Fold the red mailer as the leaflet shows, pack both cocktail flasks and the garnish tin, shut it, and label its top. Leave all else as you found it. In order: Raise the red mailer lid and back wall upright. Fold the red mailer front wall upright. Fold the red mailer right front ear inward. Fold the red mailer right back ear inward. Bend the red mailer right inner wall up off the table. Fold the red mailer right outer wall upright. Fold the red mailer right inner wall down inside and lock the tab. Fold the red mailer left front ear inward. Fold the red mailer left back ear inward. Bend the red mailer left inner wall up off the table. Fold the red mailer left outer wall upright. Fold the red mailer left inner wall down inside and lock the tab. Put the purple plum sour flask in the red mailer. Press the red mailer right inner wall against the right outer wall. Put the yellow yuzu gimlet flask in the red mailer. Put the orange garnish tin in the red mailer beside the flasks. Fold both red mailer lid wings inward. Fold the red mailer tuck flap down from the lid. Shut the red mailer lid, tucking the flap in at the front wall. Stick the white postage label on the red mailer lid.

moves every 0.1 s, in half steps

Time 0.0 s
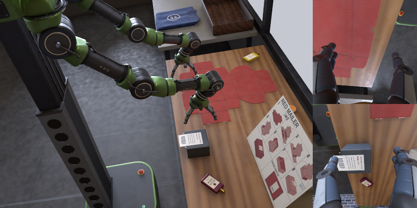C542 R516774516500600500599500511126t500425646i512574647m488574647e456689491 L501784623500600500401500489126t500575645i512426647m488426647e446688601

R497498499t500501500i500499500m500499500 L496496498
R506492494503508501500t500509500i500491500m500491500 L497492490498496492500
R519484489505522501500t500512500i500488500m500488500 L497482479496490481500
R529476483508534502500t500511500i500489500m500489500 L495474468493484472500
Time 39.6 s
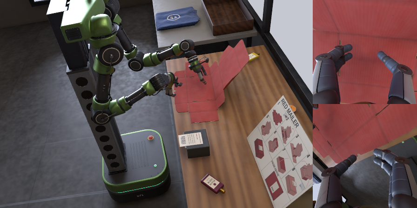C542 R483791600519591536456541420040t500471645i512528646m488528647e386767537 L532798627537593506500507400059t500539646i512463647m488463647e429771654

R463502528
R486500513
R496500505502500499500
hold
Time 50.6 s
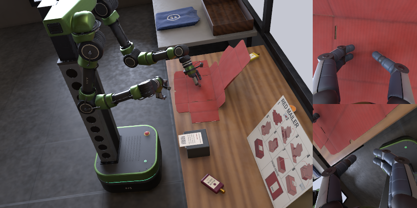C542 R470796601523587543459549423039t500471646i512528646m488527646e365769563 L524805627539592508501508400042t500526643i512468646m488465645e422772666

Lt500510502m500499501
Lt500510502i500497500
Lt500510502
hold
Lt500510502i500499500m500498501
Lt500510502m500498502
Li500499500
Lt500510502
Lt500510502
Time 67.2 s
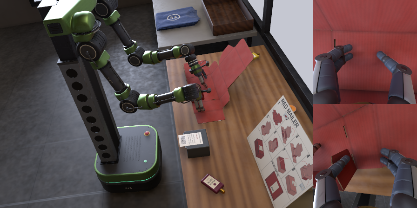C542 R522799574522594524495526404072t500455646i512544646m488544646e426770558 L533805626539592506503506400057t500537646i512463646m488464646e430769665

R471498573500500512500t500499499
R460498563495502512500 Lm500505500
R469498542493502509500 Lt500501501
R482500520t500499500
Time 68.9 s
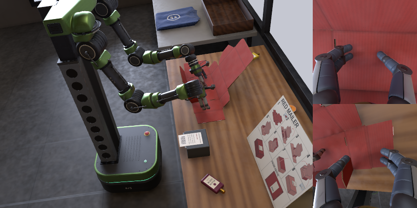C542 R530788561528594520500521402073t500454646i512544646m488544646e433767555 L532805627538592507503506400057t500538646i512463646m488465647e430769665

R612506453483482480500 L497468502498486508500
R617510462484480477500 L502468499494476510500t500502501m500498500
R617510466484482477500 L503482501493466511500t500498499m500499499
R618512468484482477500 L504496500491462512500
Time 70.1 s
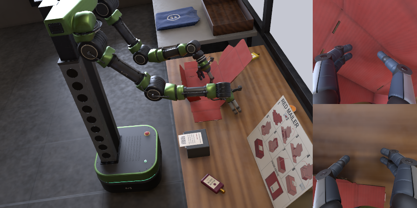C542 R567803563540591508516502401073t500454646i512544646m488544646e462748553 L536802627509599506562500422059t500539646i512463646m488462647e438765662

L505508501492464514500
L505514501493468511500
R485494497503498501500 L503522501493478509500
R459482494506494499500 L501528502498488504500
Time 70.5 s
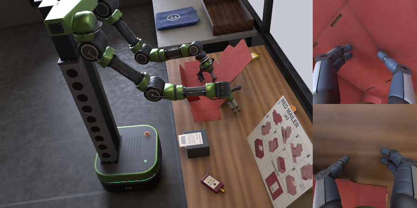C542 R566802563539591509516503401073t500455645i512544646m488544646e461749554 L537805626501600503575501434059t500539646i512463646m488462647e441764661

R437472488510490497500 L499524503
R426468488511490496500 L497520502t500501500
R425474495510488494500 Lm500501500
R426482508507490489500t500500501 Lt500502500
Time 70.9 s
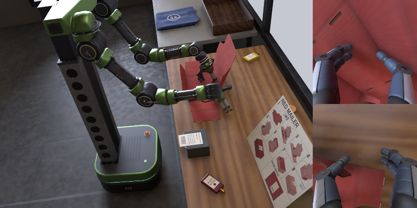C542 R555797562541590516521508403073t500455645i512544646m488544646e451757553 L537806626501600502575500434057t500537645i512463646m488462646e441764661

R429488525504492484500
R431494540503498477500 Lt500504501
R438496553500506472500
R448498561500514468500 Lt500505501m500502501
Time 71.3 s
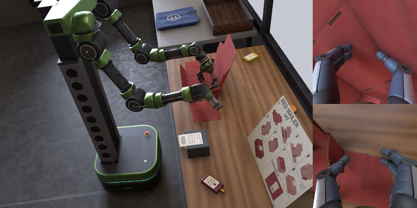C542 R542795569554582518523506403072t500455646i512544646m488544646e435767556 L537806626501600502575500434057t500537645i512463646m488461646e441764661

R463500568501518469500
R482502573503514473500 Lt500505501i500499501
R502504575501508478500 Lt500505501m500502502
R522508573501504486500 Lt500505501
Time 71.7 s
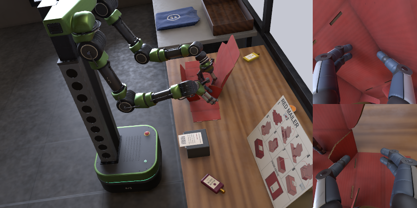C542 R539796582568572514516504401072t500456646i512544646m488544646e420772562 L537806626501600502576501435058t500538645i512463647m488462646e442764661

R527508558t500498499 Lt500505501i500499500
R520504535
L497518502500500500500t500505501i500499500m500501501
hold
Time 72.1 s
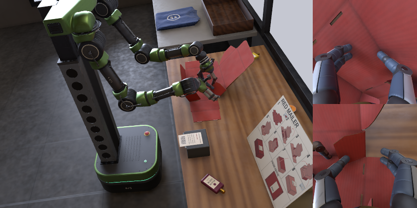C542 R542796587569571513516504401073t500454645i512544646m488544646e422772563 L537806626501600502576501435059t500539646i512462647m488463647e442764661

hold
hold
Lm500500501
R490490492 Lt500512500i500493500m500492501
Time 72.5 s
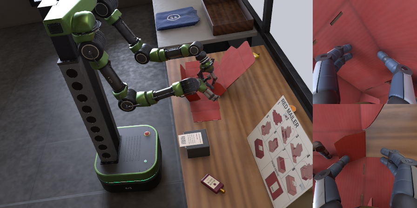C542 R542796587569571514516504401073t500454645i512544646m488544646e421772563 L537806626501600502576500435060t500539646i512462647m488463646e442764661

R476470475 Lt500513500m500491501
R461444458501500502500 L487500501t500514500i500492500m500489501
R454420448500500504500 L472468500t500514500i500494500m500487501
R458414444504504511500 L464442502502506496500t500513500i500498500m500488501
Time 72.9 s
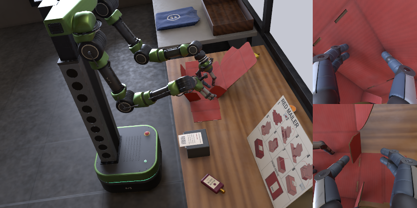C542 R537788581569571514516504401073t500454645i512544646m488544646e418772562 L535805627500600502576501435078t500550646i512455647m488455647e440764662

R466422441514508520500t500501500 L466428513503516489500t500500499i500501500m500498500
R478444446523514524500 L472444523503526482500t500494500m500503499
R490468455530518524500 L482468533506534478500t500492500
R500488461533520525500 L493486536505536476500m500503499
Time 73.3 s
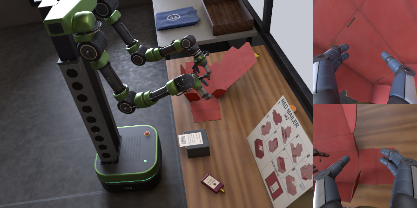C542 R532777571559578520505521402073t500455645i512544646m488544646e422771559 L531794631512599504564495423075t500547646i512455647m488455647e434767664

R505498465535520524500 L499496538505538476500
R506500466535520524500 L499498538505538476500
R506502466535520524500 L498498536504538475500
R506502466532520523500 L496496537504538475500
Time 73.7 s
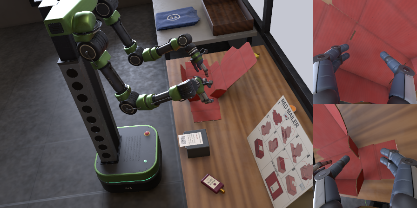C542 R533777565550581531489541410073t500455645i512544646m488544646e426770555 L531794637528596501543489410073t500546646i512455647m488456646e428770668

R506500466532520523500 L497498539504538475500
R505502469534520522500 L499498538505538476500
R506504466535520524500 L499498538506536475500
R506510466535520524500 L499498538506536475500
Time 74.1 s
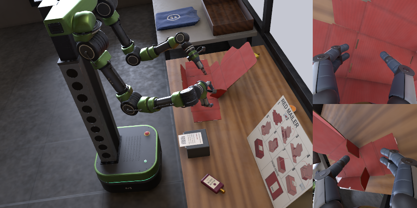C542 R535778559542580542471556423073t500455645i512544646m488544646e428769552 L531793644542591496519487403073t500546646i512455647m488456646e423771671

R506516466533520525500 L499498538505538476500
R503538470528518521500 L499498538505538476500
R502566480521514513500 L499498538504538475500
R500584488514510508500 L499498538504538475500
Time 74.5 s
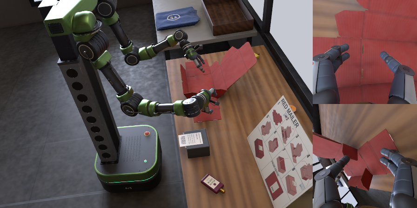C542 R535786554538577552456564437073t500455645i512544646m488544646e429768549 L532793650554583487493489401073t500546646i512455647m488456646e420772674

R500584496 L500498539504538475500
R499572498 L500498539505536476500
R497558499 L500498539506536475500
R498540501 L500498539506536475500
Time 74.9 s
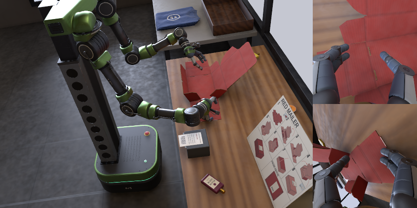C542 R536799554538576553455565439073t500455645i512544646m488544646e428769550 L532792657562575476469495405073t500546646i512455647m488456646e420772676

R497520502 L500498539505538476500
L500498539505538476500
R499508503i500503501m500503501 L502500538505538476500
Ri500504501m500504501 L505500536504538475500
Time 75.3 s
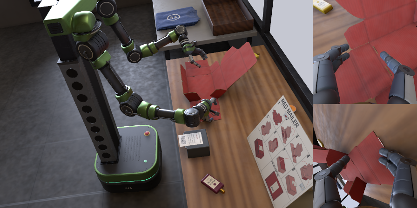C542 R535800553538577552455564438069t500455645i512541646m488541646e428769550 L532792663565567465450503414073t500546646i512455647m488456646e422772679

Ri500505501m500505501 L511502535504538475500
Ri500506501m500506501 L524510532504536475500
Ri500507501m500507501 L545520529502534476500
Ri500508501m500507501 L565532520499530478500
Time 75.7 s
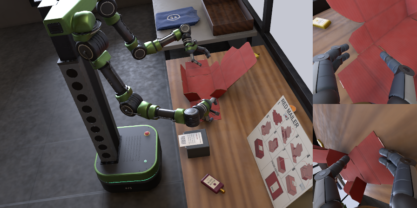C542 R535800553538577552455564438070t500455645i512541646m488541646e428769550 L538794669565556449431515429073t500546646i512455647m488456646e430769684

Rm500508501 L580540511497526479500
Ri500508501 L572536504495518484500
Ri500509500m500508500 L547524500497510490500
Rm500509500 L522512499500504496500
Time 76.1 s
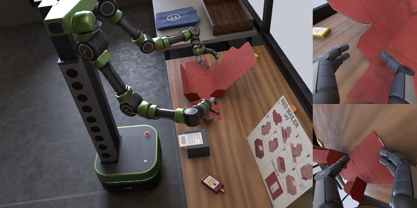C542 R536800554538577552454564438071t500455645i512542647m488542647e428769550 L549800670564549440425519436073t500546646i512455647m488456646e444762688

Ri500509500 L506504499
Ri500510500m500509500
Rm500510500
hold
Ri500510500
Ri500511500m500510500 L507504496498504501500
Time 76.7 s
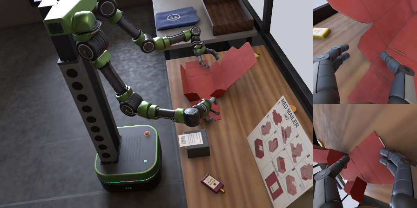C542 R536799554538577552455564438071t500455645i512543646m488543646e428769550 L550800670564549440425520437073t500546646i512455647m488456646e445761688

Rm500511500 L518512487492510502500
L522514473489514502500
Ri500511500 L511510456491514501500
Ri500512500 L498506445495512499500
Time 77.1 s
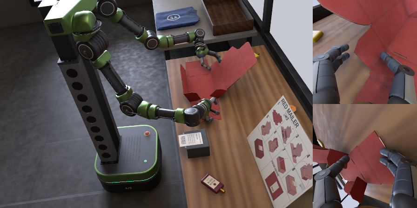C542 R536799554538577552455564438072t500455645i512543646m488543646e428769550 L553803664558546433420516442073t500546646i512455647m488456646e452757689

Rm500511500 L488502440496512498500
L484500437498512497500
Rm500512500 L482500438498510497500
Ri500512500 L482500441498510497500
